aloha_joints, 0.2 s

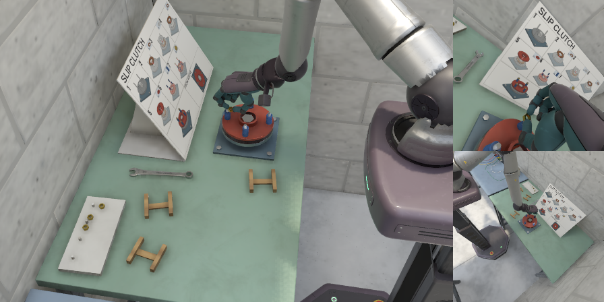R joints 40 64 -9 106 -42 -44 13, 465 -308 976, 17 -10 -98, 97 -16 19, 2, tips 18 34 106, 19 58 108, 7 43 68, -10 41 60, -22 40 55. Torso joints 928. Base. Camera 308 679 1875, 11 -68 -73, -99 -16 0
[0.698, 1.109, -0.160, 1.845, -0.741, -0.768, 0.224, 0.02, 0.018, 0.034, 0.106, 0.019, 0.058, 0.108, 0.007, 0.043, 0.068, -0.010, 0.041, 0.060, -0.022, 0.040, 0.055, 0.928, 0.000, 0.000, 0.000]

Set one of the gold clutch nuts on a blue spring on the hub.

[0.838, 1.090, -0.136, 1.715, -1.093, -0.556, 0.559, 0.00, 0.018, 0.035, 0.105, 0.019, 0.055, 0.107, 0.007, 0.043, 0.068, -0.010, 0.041, 0.060, -0.021, 0.040, 0.055, 0.928, 0.000, 0.000, 0.000]
